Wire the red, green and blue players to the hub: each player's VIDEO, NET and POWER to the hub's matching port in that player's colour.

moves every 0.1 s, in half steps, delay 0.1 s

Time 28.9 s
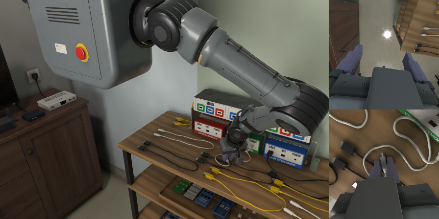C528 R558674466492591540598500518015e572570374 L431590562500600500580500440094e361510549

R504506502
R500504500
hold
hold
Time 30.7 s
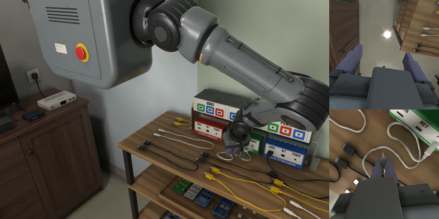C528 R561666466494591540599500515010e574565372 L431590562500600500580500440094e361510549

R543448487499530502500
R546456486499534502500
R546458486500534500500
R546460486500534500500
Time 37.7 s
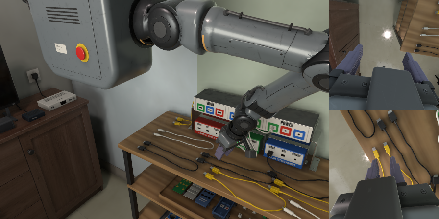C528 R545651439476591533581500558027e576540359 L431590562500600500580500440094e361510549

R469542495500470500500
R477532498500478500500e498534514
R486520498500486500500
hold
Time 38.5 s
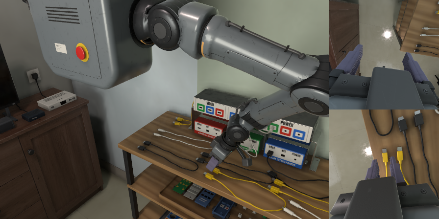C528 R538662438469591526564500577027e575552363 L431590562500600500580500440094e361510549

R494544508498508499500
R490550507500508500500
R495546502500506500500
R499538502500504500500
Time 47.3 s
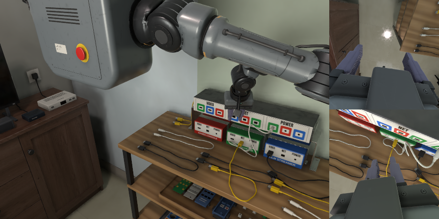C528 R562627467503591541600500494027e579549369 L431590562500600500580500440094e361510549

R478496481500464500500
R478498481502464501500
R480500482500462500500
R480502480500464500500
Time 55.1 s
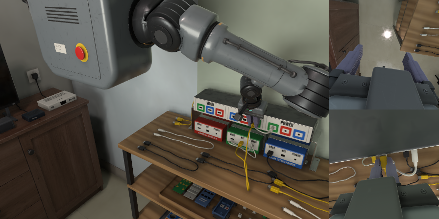C528 R584639473525591533580500440014e578560376 L431590561500600500580500440094e361510549

R521488527509500495500
R522488530
hold
R520490524507502494500
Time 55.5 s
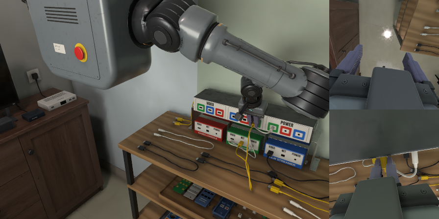C528 R585639473524591533580500440014e578561377 L430591561500600500580500440094e361510549

R512492517505502498500
R507496510503500499500
R503500503500500500500
R500502500
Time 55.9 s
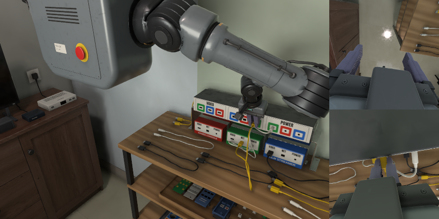C528 R585639473524592532580500440014e578561377 L431590562500600500580500440094e361510549

R500502500500500500500
hold
hold
R500502500499500502510
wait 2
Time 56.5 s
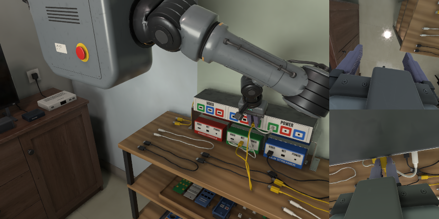C528 R585639473524592532580500440014e578561377 L431590562500600500580500440094e361510549

hold
hold
hold
R498496499
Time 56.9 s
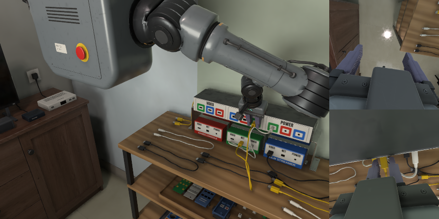C528 R585639473524592532580500440024e578561377 L431590562500600500580500440094e361510549

R492476490
R483456479501496498508
R472450479500486500500
R465456484500476500500
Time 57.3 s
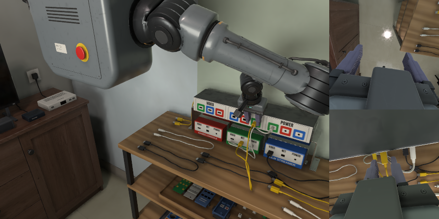C528 R583634471524591533581500441032e579558375 L431590562500600500580500440094e361510549

R466468498500468500500
R466482502500464500500
R469486506500464500500
R469488506500464500500
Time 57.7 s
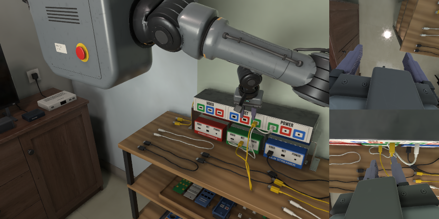C528 R575627469516592537592500460032e580552371 L431590562500600500580500440094e361510549

R469488506500464500500
R467488505499462502500
R467488505499462502500
R469490506502464501500
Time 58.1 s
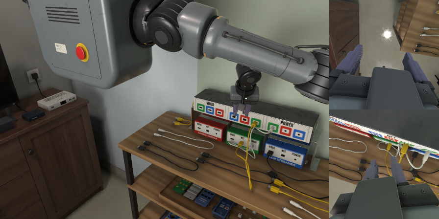C528 R568624470505592540599500487032e580550371 L431590562500600500580500440094e361510549

R469498506502464501500
R468506503500464500500
R467516505500464500500
R468526503500464500500
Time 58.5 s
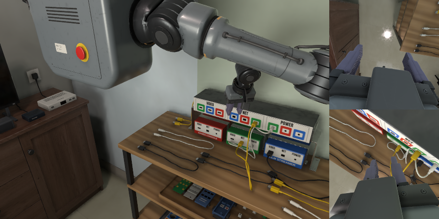C528 R561623471494591540599500515032e580551372 L431590562500600500580500440094e361510549

R469536501500464500500
R468544503500464500500
R468552503500464500500
R469556501500464500500
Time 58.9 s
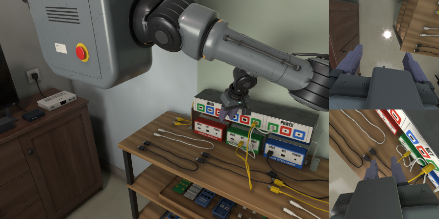C528 R554631472483591537591500542032e579557375 L431590562500600500580500440094e361510549

R469560501500464500500
R469560501500464500500
R469560501500464500500
R469560501500464500500
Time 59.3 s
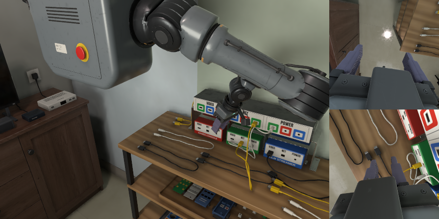C528 R547644472473591531576500565032e577565380 L431590562500600500580500440094e361510549

R471560502500464500500
R471556500500466500500
R476546500500472500500
R484532502500480500500
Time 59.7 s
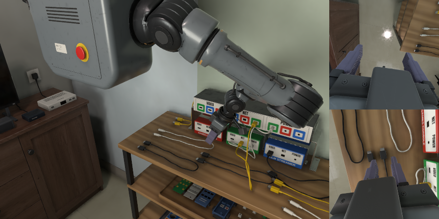C528 R541657473466591522555500583032e574573387 L431590562500600500580500440094e361510549

R493516501500490500500
hold
R501500498500500500500
hold
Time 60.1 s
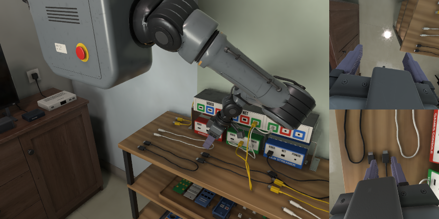C528 R538662473464591519547500588032e573576390 L431590562500600500580500440094e361510549

R500504500
R497522503500508500500
R494540504500516500500
R494548504500514500500e490516498
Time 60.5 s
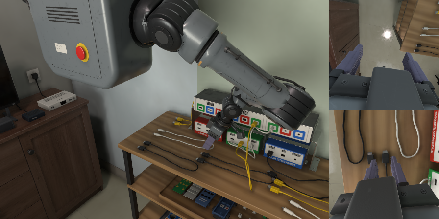C528 R538663473464591520549500587032e573577390 L431590562500600500580500440094e361510549

R497546503501510498500
R499538502
R498530499
R500516500
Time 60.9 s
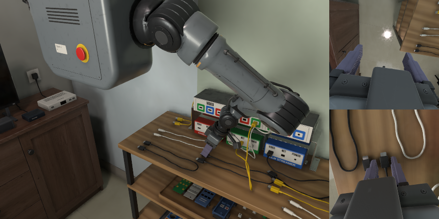C528 R537673473466591523556500583032e570580390 L431590562500600500580500440094e361510549

hold
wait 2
R500500500500500500468
hold
hold
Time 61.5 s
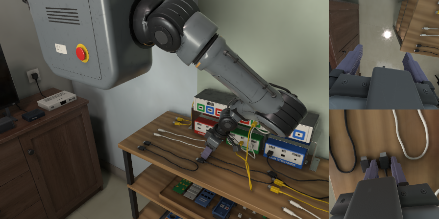C528 R537675474466591523556500583032e569581390 L431590562500600500580500440094e361510549

hold
hold
hold
R500496500
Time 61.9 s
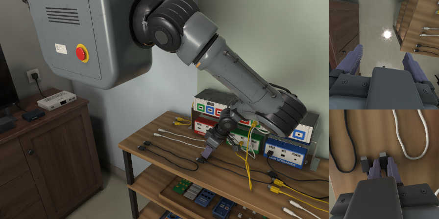C528 R537675474466591523556500583019e569581390 L431590562500600500580500440094e361510549

R500472500
R502446501500504500500
R507434503500512500500
R513434506499522502500
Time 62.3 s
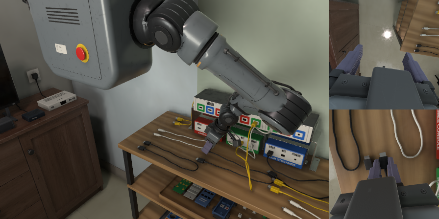C528 R537667474467591524558500582019e571579389 L431590562500600500580500440094e361510549

R516454507499530502500
R519476511500534500500
R519486511500536500500
R520486509500538500500
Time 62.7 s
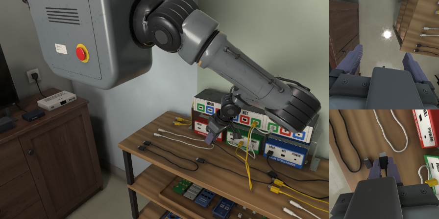C528 R541659475473591530575500566019e573575384 L431590562500600500580500440094e361510549

R521484512502538501500
R522488510500538500500
R520488509500538500500
R520488509500536500500
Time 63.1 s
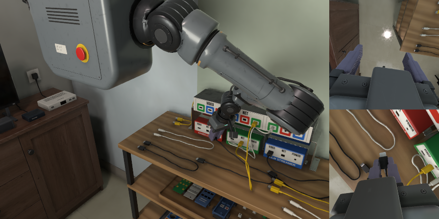C528 R546656478483591537591500542019e573574381 L431590562500600500580500440094e361510549

R521492507500536500500
R523494508500538500500
R521498507500538500500
R520500509500536500500
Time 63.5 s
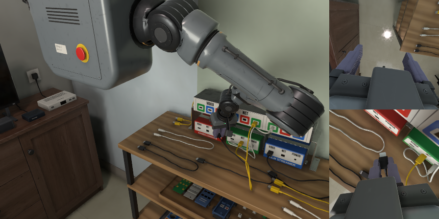C528 R551654479494591540599501514019e572574379 L431590562500600500580500440094e361510549

R520504509501536498500
R523506508498538499500
R522508505500538500500
R521510507500536500500
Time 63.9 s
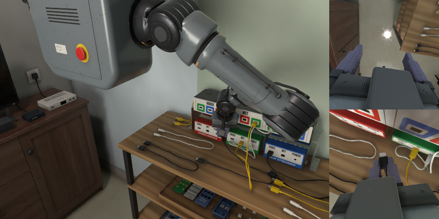C528 R555655481505591540599500486019e570576379 L431590562500600500580500440094e361510549

R522510505500536500500
R522508505500538500500e492514512
R522510505500538500500e491516516
R522512505498536499500e486520516
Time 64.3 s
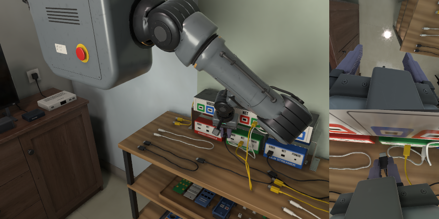C528 R560657482516591537591501459019e568580381 L431590562500600500580500440094e361510549

R517524506498532499500e484522515
R515536507500524500500
R509542504501514498500
R505538504
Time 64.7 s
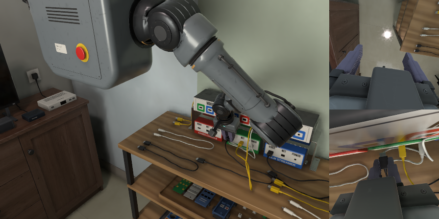C528 R564663484524592532580500440019e565584384 L431590562500600500580500440094e361510549

R501524503
R502506501
hold
hold
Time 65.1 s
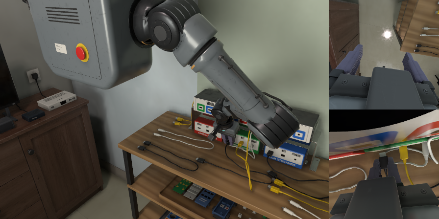C528 R564667484525591532580500439019e564586385 L431590562500600500580500440094e361510549

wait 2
R504500506
R509498515
R510496518
R510496516503500499500
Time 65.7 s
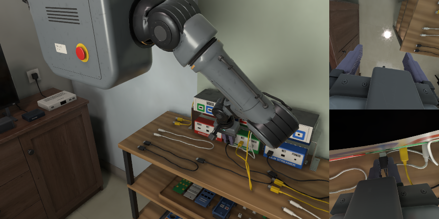C528 R565667485525591532580500439019e563586386 L431590562500600500580500440094e361510549

R515494520505500498500
R519492526506500496500
R522490530506500496500
R525488533509500495500
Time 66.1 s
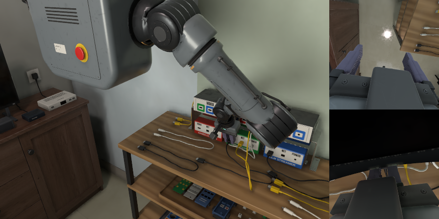C528 R566667486525591533580500440019e563587388 L431591561500600500580500440094e361510549

R522488530
hold
R515490520505502498500
R509494513503502499500
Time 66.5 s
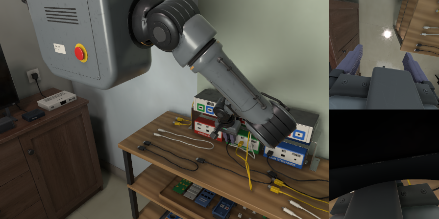C528 R566667487525591533580500440019e564587388 L430591561500600500580500440094e361510549

R504498506500500500500
R500500500499500502500
R498502499
hold
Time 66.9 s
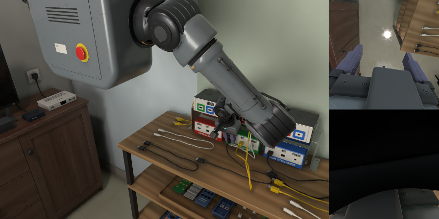C528 R566667487524592532580500440019e563587388 L431590562500600500580500440094e361510549

hold
R498502499500500500510
hold
hold
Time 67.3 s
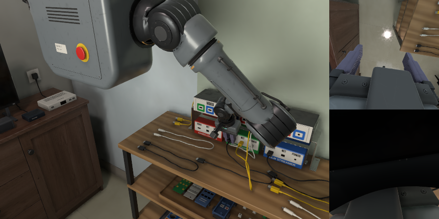C528 R566667487524592532580500440019e563587388 L431590562500600500580500440094e361510549

hold
hold
hold
hold
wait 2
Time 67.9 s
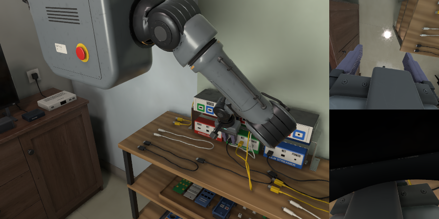C528 R566667487524592532580500440029e563587388 L431590562500600500580500440094e361510549

R502498501
R496486494
R487464485
R472448483499492502495e511486485
